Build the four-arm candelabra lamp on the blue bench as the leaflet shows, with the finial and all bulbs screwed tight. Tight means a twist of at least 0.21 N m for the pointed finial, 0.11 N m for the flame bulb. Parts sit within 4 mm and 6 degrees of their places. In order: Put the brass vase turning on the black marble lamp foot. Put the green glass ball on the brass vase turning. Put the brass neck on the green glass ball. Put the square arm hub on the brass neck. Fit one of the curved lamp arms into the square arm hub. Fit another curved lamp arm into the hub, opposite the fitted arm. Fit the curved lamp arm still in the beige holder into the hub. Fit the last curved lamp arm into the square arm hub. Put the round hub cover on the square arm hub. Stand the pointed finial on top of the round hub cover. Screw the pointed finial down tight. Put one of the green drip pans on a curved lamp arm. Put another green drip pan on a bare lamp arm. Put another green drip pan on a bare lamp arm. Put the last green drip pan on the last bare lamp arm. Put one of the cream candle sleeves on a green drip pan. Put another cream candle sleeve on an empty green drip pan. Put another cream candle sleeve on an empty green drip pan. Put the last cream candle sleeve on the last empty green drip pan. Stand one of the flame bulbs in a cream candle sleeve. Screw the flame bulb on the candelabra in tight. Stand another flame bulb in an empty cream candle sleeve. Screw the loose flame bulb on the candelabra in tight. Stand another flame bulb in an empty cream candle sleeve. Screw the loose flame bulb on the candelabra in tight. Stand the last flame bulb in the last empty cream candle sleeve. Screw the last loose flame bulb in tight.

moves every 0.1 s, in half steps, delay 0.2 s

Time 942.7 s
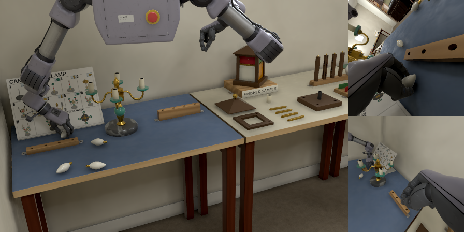C523 R535615704475594478424495564000t515541624i521552625m505549625r488541560l473539555e591599628 L364704677510594532404500530026t515474624i522434625m505433626r488459559l473461554e367612614

L504426506475488492500r500499498l500499498
L511432509469484490500
L515440511465482489500
L515442511465482489500
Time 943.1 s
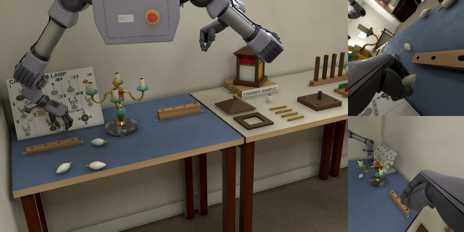C523 R535615704475594478424495564000t515541624i521552625m505549625r488541560l473539555e591599628 L365691678512597521403507523025t515474624i522433625m505433626r488458557l472460552e361607612

L517442513465482489500
L519442513467482490500
L521442514465482489500
L521444514465482489500
